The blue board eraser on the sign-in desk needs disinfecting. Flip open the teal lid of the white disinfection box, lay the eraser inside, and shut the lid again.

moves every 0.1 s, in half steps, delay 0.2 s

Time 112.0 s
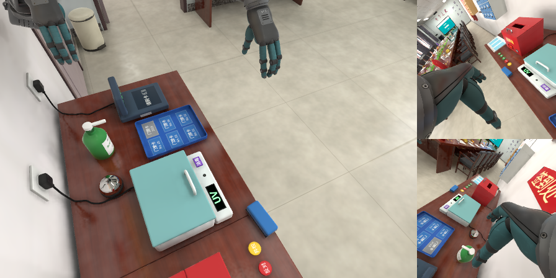C554 R408595392500600500541500409096t515488623i521606624m504606625r487607622e345605457 L535609393500600500458500591096t515512623i521394624m504394625r487393622e532594500

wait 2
Ri501500500r500489501
Ri502500500m501500500r500458494
Ri502500500m502500500r502437467
Rm502500500r503449447
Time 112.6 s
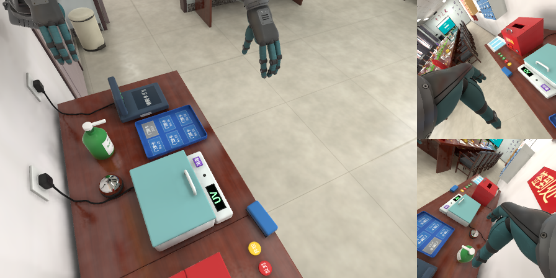C554 R408595392500600500541500409096t515488623i521606624m504606625r487604622e345605457 L535609393500600500458500591096t515512623i521394624m504394625r487393622e532594500

Rr502477457
Rr501496479
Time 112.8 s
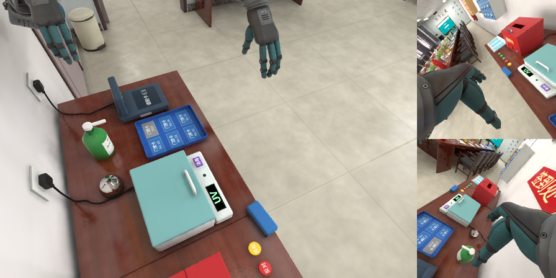C554 R408595392500600500541500409096t515488623i523605624m505606625r488551603e345605457 L535609393500600500458500591096t515512623i521394624m504394625r487393622e532594500

Rr500499493
Rt500501500i501499500m500499500r500500495 Lt500499500i500501500m500501500r500501500
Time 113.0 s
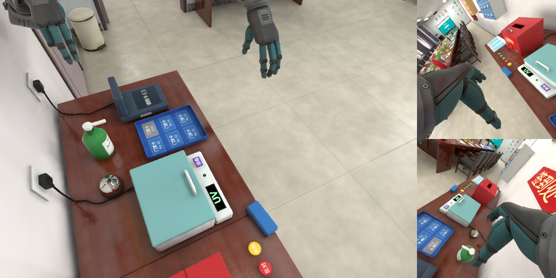C554 R408595392500600500541500409096t515488623i523606624m506606625r490540575e345605457 L535609393500600500458500591096t515512623i521394624m504394625r487393622e532594500

R510508504502504498500t500512501i500485501m500488500 L500508504500504500500t500489501i500512501m500512500r500512500
R529522511504510494500i500485501r500501498 L499522512500510498500i500513501
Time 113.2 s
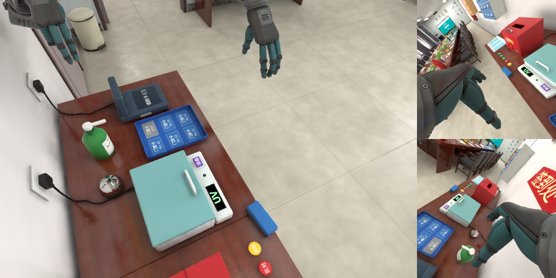C554 R408595392500600500541500409096t515488623i523606624m506606625r490539570e345605457 L535609393500600500458500591096t515512623i521394624m504394625r487393622e532594500

R547536520504518492500t500514501i500487500m500488500 L499538522498516496500t500485501i500513501m500512500r500512500
R559544525506524490500t500512500i500489500m500488500 L497548526498520496500t500498500i500501500m500501500r500506500
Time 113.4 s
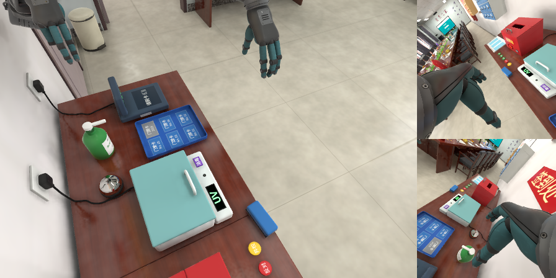C554 R409595392501600500540500409096t515491624i524601625m506603625r490540567e345606457 L535609394500600500459500591096t515509624i521398625m504397625r487396622e532594500

R567550529505526486500t500513500i500488500m500488500 L499556530498524496500t500485501i500507501m500504500r500507500
R573556531507528484500t500513500i500488500m500488500 L497560532498528494500t500496500i500503500m500505500
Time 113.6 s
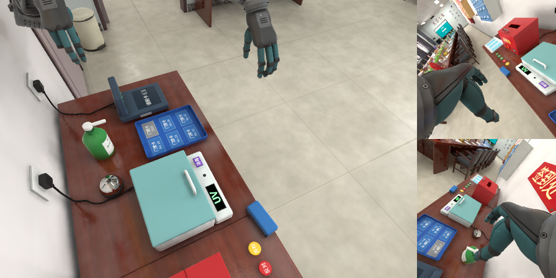C554 R414599394504600502535500406077t515500624i523590625m506594625r490540566e348607459 L535613396501600500464501593079t515500624i521408626m504406625r488405622e533595504

R578560535507530484500t500512500i500488500m500488500 L498566536498530494500m500505500
R580560535507532484500t500510500i500495500m500488500e546516544 L498568536498530494500i500497499m500501500
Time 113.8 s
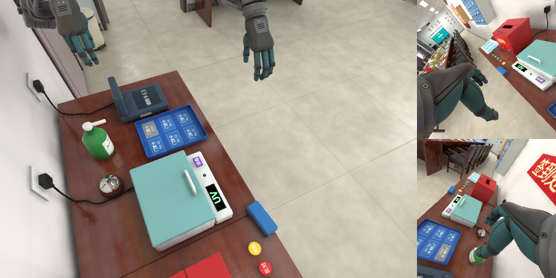C554 R423606397510599504523501403057t515510624i523581625m506584625r490540566e354611466 L535620399503600498475502597069t515493625i521411626m504408625r488410622e535597512

R580562535507532484500t500507500i500495500m500495500e531508525 L498568536498530494500t501483499i500507500m500505500
R580562533507530484500t500502500m500495500e518504505 L498568536496530496500t500499500i500500499m500501500
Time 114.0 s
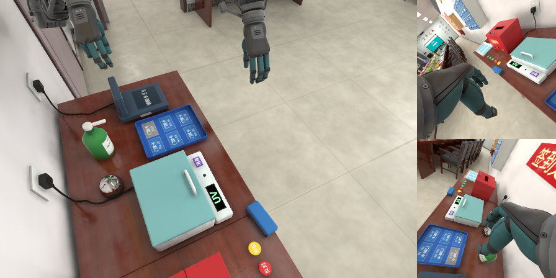C554 R429610400515599505515503401046t515516624i523576625m506579625r490540566e357612469 L534625402505600497483503599066t515492625i521412626m504411625r488412622e535597515

R578560533507530484500t500499500i500499500m500499500e520502499 L498568536496530496500t500489499i500508500m500505500
R580560533509530484500t501507498i500496499m500494498r500500499e522502489 L500568536498530494500t499510500i500497500m500499500
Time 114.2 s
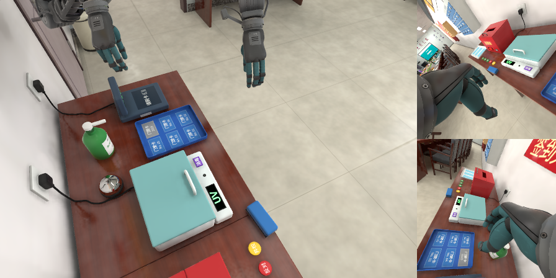C554 R438617404521598506503505400037t515521624i523573625m506573625r490540566e361613472 L534632406507600496494504600064t515490625i521412626m504411625r488412622e537598521

R580560535509532484500t500501500i500499500m500499500r501500500e521500477 L498568536498532494500
R578562533507532484500t500509498i500496499m500496499r500500499e523498467 L497566534498532494500
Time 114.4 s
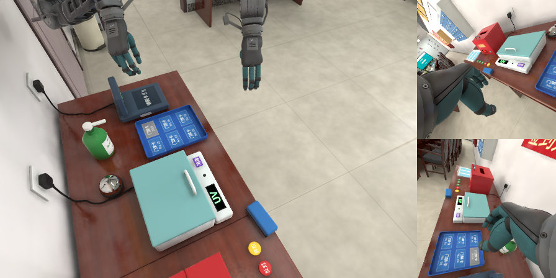C554 R446623407527596505493508401035t515521624i523571625m506571625r490540566e363613472 L534639410508599494505506600057t515486625i521415625m504414625r488412622e538597527

R578562535507532484500t499498501i500501501m500501501r500500501e528498465 L498568536498530494500
R578562535509530484500e536498464 L498566536498530494500
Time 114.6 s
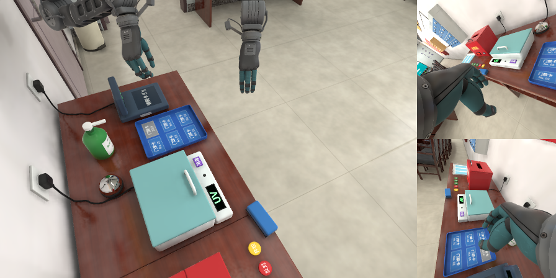C554 R455630410534594505482512402029t516525624i523569625m506569624r490540566e365613469 L534647414509599492517507598062t515490625i521414626m504413625r488412622e539596531

R576560533509530484500t500496501m500502501e545498472 L498564536498528496500
R573558531507530484500e556502500 L499560534498526496500
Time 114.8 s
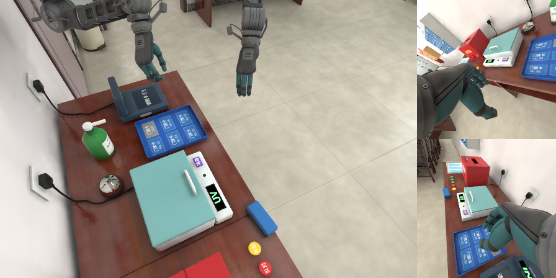C554 R463636414539592503472515405026t515527623i523568625m506568625r490540565e368613466 L534654417511599490528507596066t515493625i521413626m504413625r488412622e541594533

R571554531507528486500e563502523 L499556530498524496500
R567550531507526486500e564500533 L499550528498524496500
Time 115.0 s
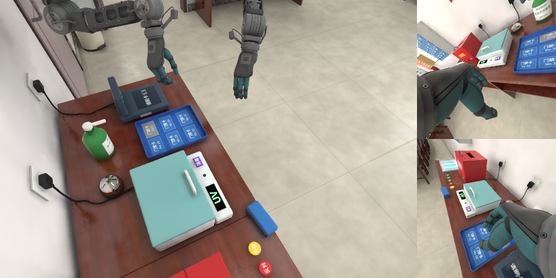C554 R474644418546589501460521411031t515523624i523570626m506570625r490540566e376613463 L533662422511599487540507591066t515494625i521413626m504413625r488412622e543593536

R559544525505524488500e555498528 L499544522498522496500
R551540524506520490500e546496506 L499540520498520496500
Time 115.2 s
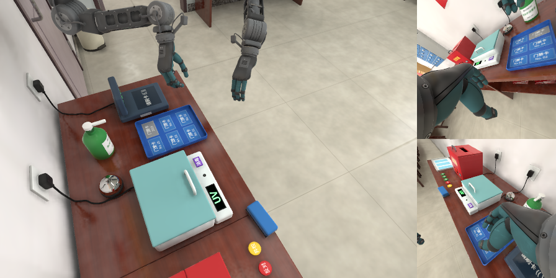C554 R480649420550587499454525414031t515523624i523570626m506570626r490540566e380613465 L533667424511598486546507588066t515494625i521413626m504413625r488412622e543592536

R543534520506518490500e537492484 L499536520498516496500
R537528514504516492500e531490477 L499532518498514496500
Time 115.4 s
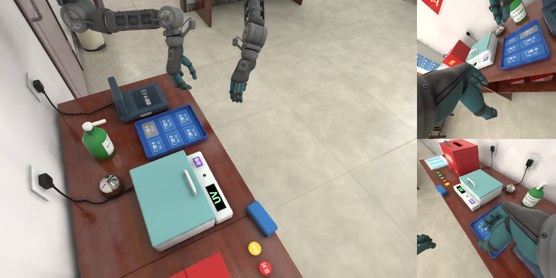C554 R486654423553585496448529420032t515523624i523570626m506570626r490540566e386613468 L533671427511598484554507584066t515494625i521413626m504413625r488412622e543592536

R527520511502510494500e523494485 L499524512500510498500
R512508505502504498500e510498494
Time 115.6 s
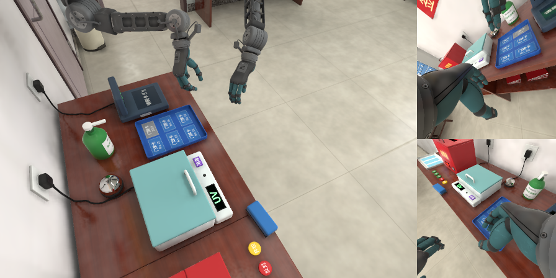C554 R492658426556582493443533425032t515523624i523570626m506570626r490540566e392612465 L533676429512598482560507580066t515494625i521413626m504413625r488412622e543592536

hold
hold
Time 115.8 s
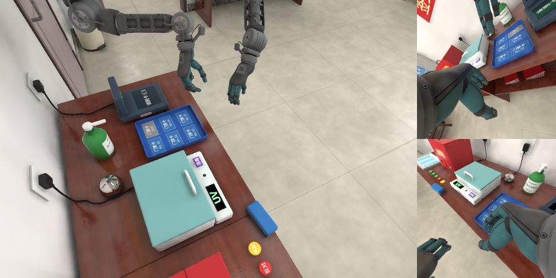C554 R495660427557581492441534426032t515523624i523570626m506570626r490540566e393611465 L533678430512598482562507578066t515494625i521413626m504413625r488412622e543592536

hold
B503500497
